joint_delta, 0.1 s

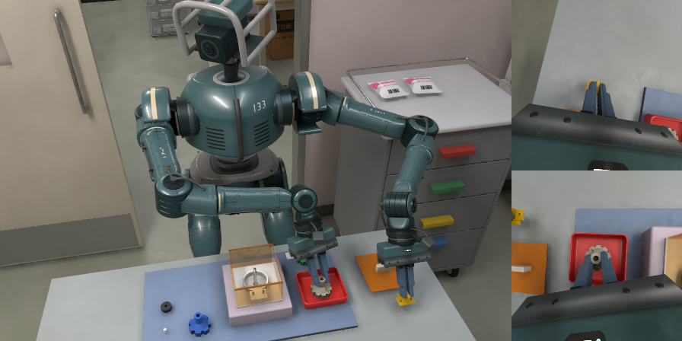R joints 85 -5 -96 82 -123 76 78, 484 142 53, 47 13 -87, 26 -97 0, 16. L joints 72 62 -78 100 -119 63 43, 564 327 59, 52 0 -86, 0 -100 1, 5. Torso joints 326. Base. Camera 1170 -105 927, -79 11 -60, 17 99 -3

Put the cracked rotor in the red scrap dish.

R501500500501500501500517 L500500500501500500500495 B500500500
